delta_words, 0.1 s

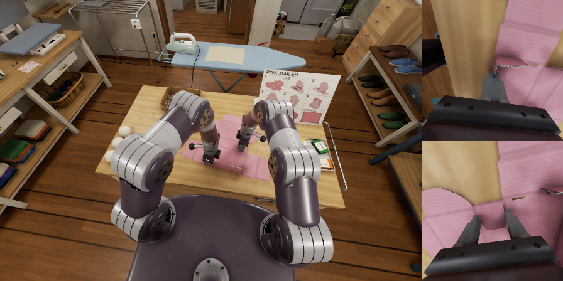R 182 816 490, 1 100 0, -30 1 -95, 56. L -3 788 378, 0 100 -1, 30 1 96, 2. Base. Camera 845, 0 84 54, 100 0 0

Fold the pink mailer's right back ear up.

R right 12 up 5 tipnear 1 tipleft 1 open 26 L down 8 tipaway 0 close 2 B500500500
